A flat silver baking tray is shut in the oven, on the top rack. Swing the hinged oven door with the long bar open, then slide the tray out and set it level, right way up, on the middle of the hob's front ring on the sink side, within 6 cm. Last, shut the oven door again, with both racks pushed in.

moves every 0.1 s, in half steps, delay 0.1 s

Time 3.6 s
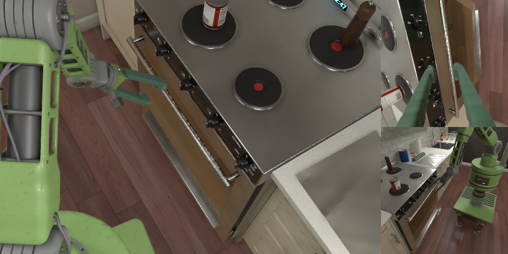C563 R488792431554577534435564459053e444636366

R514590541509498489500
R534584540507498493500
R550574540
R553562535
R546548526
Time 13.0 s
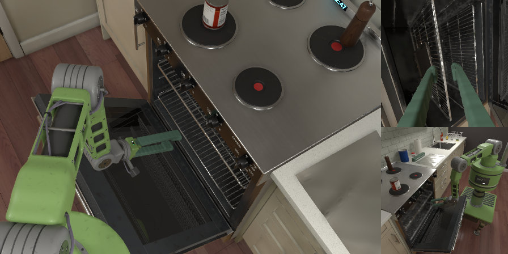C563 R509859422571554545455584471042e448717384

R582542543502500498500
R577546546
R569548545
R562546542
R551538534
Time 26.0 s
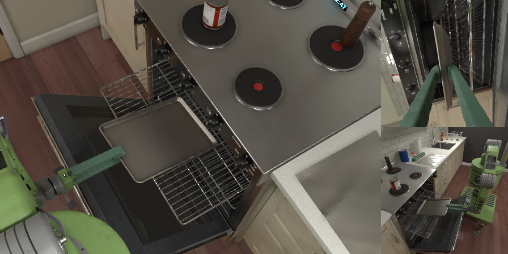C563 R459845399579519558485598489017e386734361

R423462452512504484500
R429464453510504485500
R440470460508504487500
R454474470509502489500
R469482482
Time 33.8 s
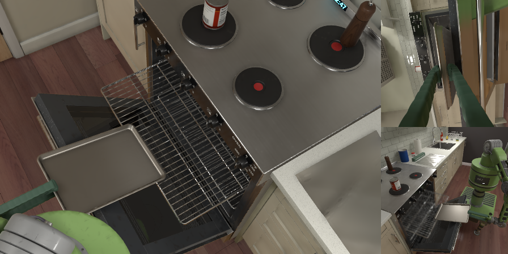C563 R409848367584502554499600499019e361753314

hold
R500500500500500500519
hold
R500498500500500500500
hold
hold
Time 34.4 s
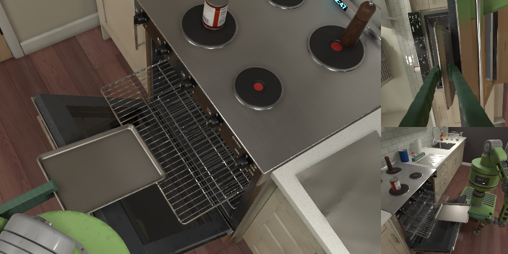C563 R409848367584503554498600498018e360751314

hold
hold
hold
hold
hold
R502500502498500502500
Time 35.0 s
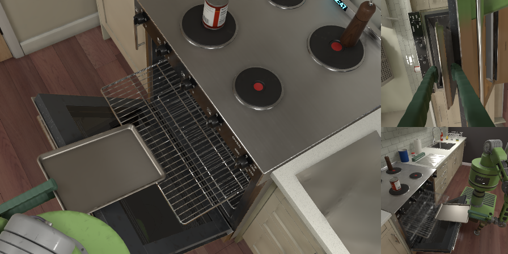C563 R409847367584502554498600499038e360752314

R506502503497500504500
R511504509495500509500
R516504512493500511500
R522504515490500515500
R526506517488502518500
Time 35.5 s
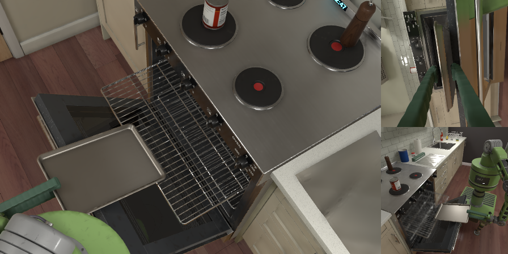C563 R411848369583509554492600495038e358746317

R526508517490502515500
R526510515491500511500
R526510517493500511500
R524510517495502511500
R518508512495502507500
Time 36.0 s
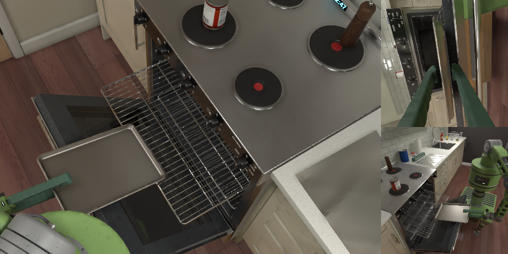C563 R419850374581525553479597487038e357733327

R509504507497500504500
hold
hold
R500500500
hold
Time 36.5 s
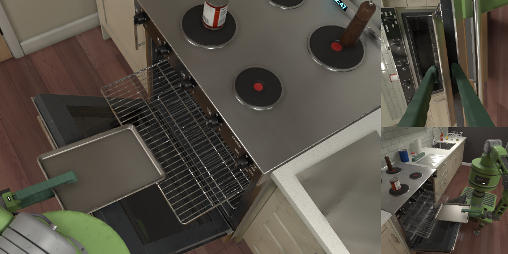C563 R421852375580530552475596484038e358731331

R502500500500500500462
R500500500
hold
hold
hold
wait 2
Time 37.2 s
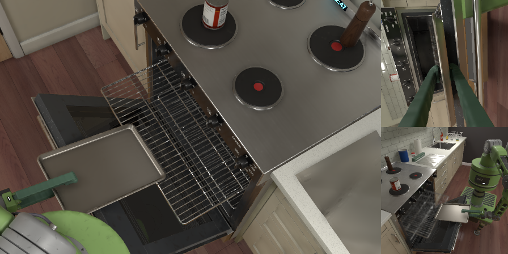C563 R422852375580530552475596484022e358731331

hold
hold
hold
hold
R502492500503500496500
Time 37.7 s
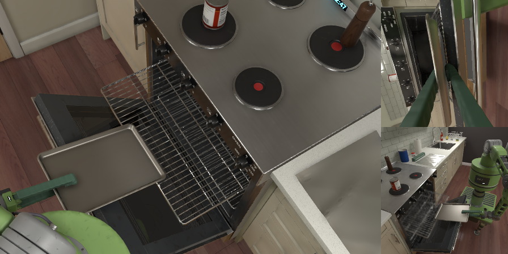C563 R422852375580531551474595483003e358730332

R502488502505500493500
R504478503507500491500
R509470505508500487500
R511458507512500482500
R511450507515500478500
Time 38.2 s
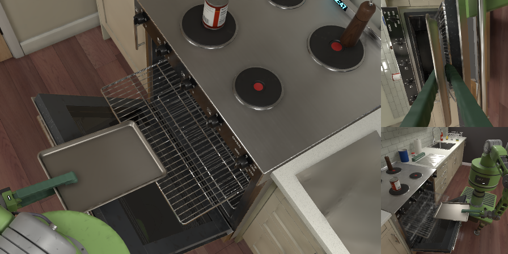C563 R423848376581527552478596485003e358730332

R513450506513500478500
R513452508511498480500
R511458509512498484500
R509466505510500487500
R506476501508502487500
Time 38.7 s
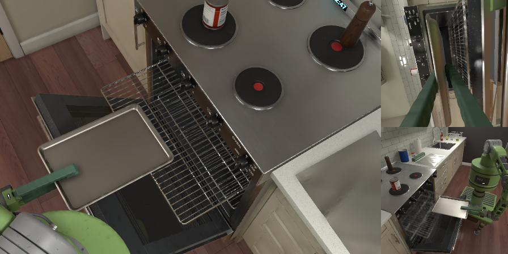C563 R426836378583509555493600495003e359732332

R504486501
R502492502
R500494500503498496500
hold
hold
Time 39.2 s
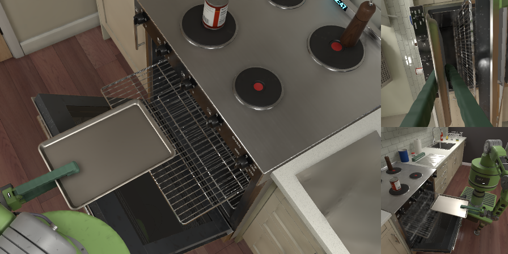C563 R427833379584504554496600498003e359732333

R502488502
R504476501503500494500
R504458501
R508442501505502493500
R510422503505502493500
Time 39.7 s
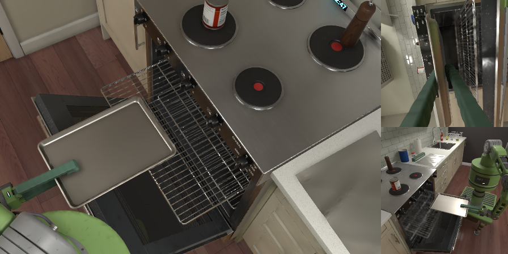C563 R428828379584504555497600498003e358728334

R511406505505502491500
R511398507507502491500
R513396504507502491500
R513396504507502491500
R513394504507502491500
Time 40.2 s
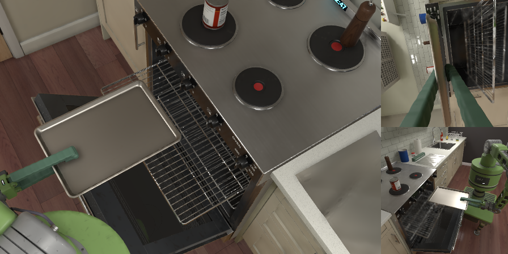C563 R431803380584502555498600499003e356705339

R515396506507502489500
R519398508
R533406508
R554418509507502491500
R574442512
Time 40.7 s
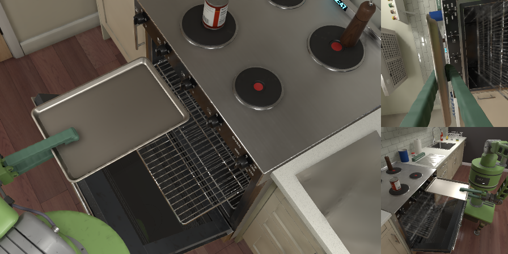C563 R436776382584500555500600500003e360680342

R589466516
R599484515
R603492514
R601498515503504496500
R601500515
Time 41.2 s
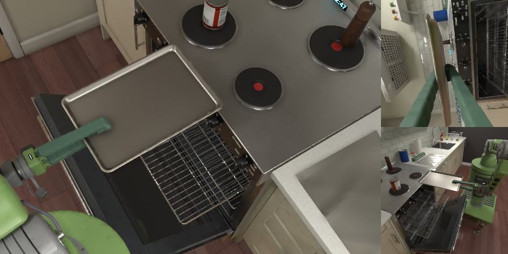C563 R461767387583497555502600502003e377675359

R601498515
R603500514
R601500517
R601500519
R600502525503504496500
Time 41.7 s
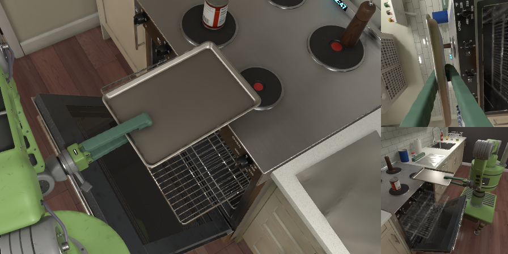C563 R489767392583498555502600501003e408679378

R599504529
R596506536503504496500
R592508542
R589510545503502496500
R582510543
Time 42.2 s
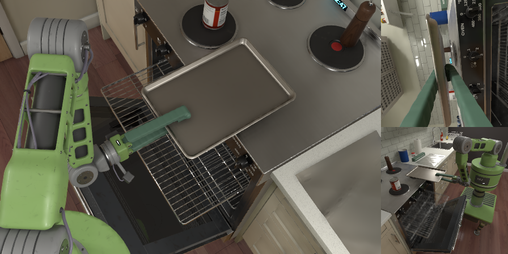C563 R516769401584499555501600501003e448678384

R567512535503502496500
R550514528
R531520520
R520524513
R511528509
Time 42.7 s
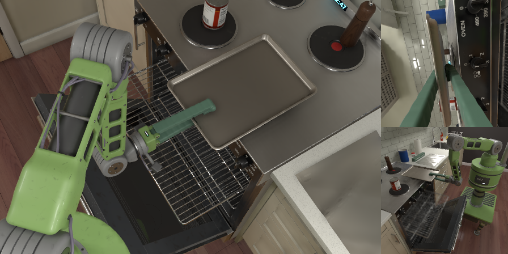C563 R532774409584499554501600500003e467680382

R507526505
R502522502
R500516502
R500508500
hold
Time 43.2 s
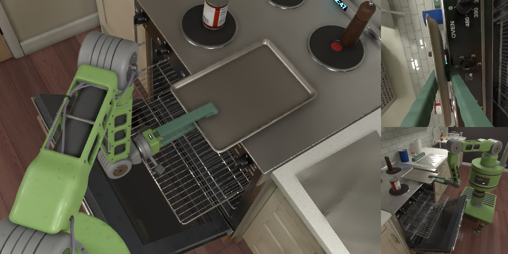C563 R534781410584499554501600501003e469687382

hold
hold
hold
R500496502
R500494502
hold
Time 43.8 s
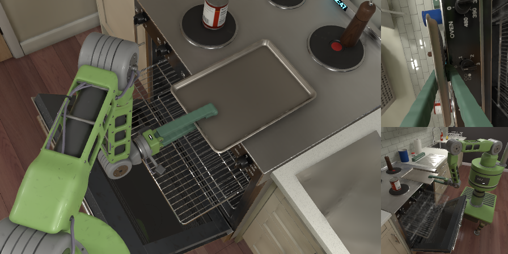C563 R534782410584499554501600500003e469687382

hold
hold
R500498500500500500524
hold
hold
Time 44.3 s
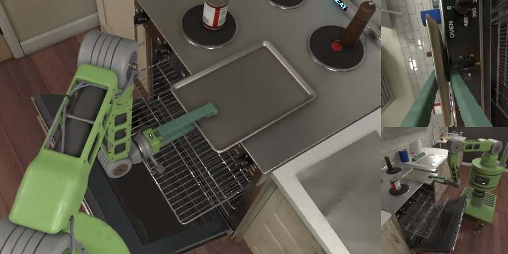C563 R534781411584502554499600499003e469686382

hold
R500502500
hold
hold
hold
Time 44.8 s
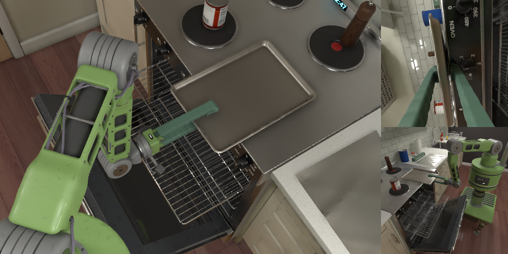C563 R534781411584499554501600500030e469687382

R497498496500500500505
R491494493
R480492489
R472492484
R462494475
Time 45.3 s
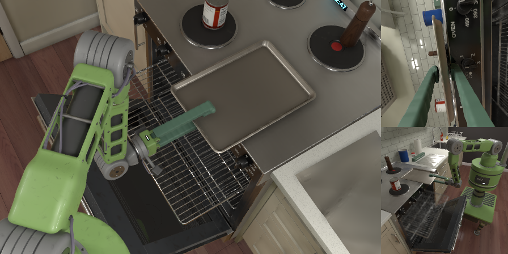C563 R531780409584499554501600500034e467686382

R451498468
R445500465
R445498465
R454496472499502504465
R467496482493502511500
